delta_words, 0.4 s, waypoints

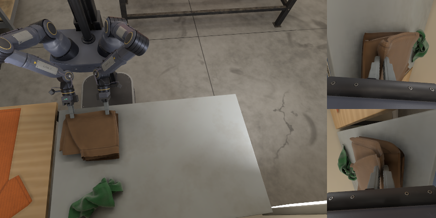R -466 1141 514, 11 64 -76, -9 77 64, 8. L -274 1140 541, 11 65 -76, 9 -76 -64, 7. Base. Camera 1998, 4 89 45, 100 -4 0

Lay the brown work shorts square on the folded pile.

R left 3 down 2 away 9 tipaway 0 close 2 L left 2 down 2 away 8 close 1 B500500500
